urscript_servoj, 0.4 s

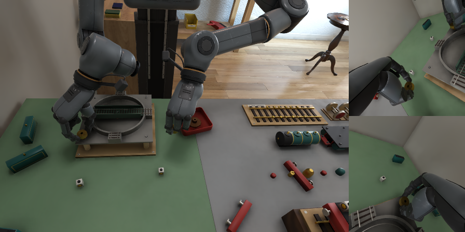R joints 8 12 -18 106 -22 -99 71, 530 -270 80, 1 0 -100, 56 -83 0, 8, tips 16 30 123, 25 64 124, 6 45 63, -14 43 56. L joints 56 44 -77 110 30 -59 63, 551 -14 97, 1 0 -100, -89 45 -1, 8, tips 15 -29 123, 25 -63 125, 6 -44 67, -13 -41 58. Torso joints 687. Base. Camera 903 -113 510, -68 18 -71, 17 98 9
servoj([0.1453, 0.2124, -0.3154, 1.8519, -0.3840, -1.7333, 1.2382]) # right
rq_move(234) # right
set_thumb([0.016, 0.030, 0.123]) # right
set_index([0.025, 0.064, 0.124]) # right
set_middle([0.006, 0.045, 0.063]) # right
set_ring([-0.014, 0.043, 0.056]) # right
servoj([0.9746, 0.7632, -1.3425, 1.9182, 0.5250, -1.0344, 1.0988]) # left
rq_move(235) # left
set_thumb([0.015, -0.029, 0.123]) # left
set_index([0.025, -0.063, 0.125]) # left
set_middle([0.006, -0.044, 0.067]) # left
set_ring([-0.013, -0.041, 0.058]) # left
set_torso([0.687])
set_base([0.000, 0.000, 0.0000])

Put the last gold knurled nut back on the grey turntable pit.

servoj([0.2091, 0.1563, -0.3067, 1.7546, -0.4582, -1.8512, 1.4016]) # right
rq_move(255) # right
set_thumb([0.020, 0.045, 0.119]) # right
set_index([0.024, 0.050, 0.119]) # right
set_ring([-0.013, 0.043, 0.056]) # right
servoj([1.0021, 0.8043, -1.3562, 2.0707, 0.5556, -1.0631, 1.0663]) # left
rq_move(255) # left
set_thumb([0.018, -0.044, 0.119]) # left
set_index([0.023, -0.047, 0.119]) # left
set_middle([0.006, -0.045, 0.064]) # left
set_ring([-0.013, -0.041, 0.057]) # left
set_torso([0.688])
set_base([0.000, 0.000, -0.0002])
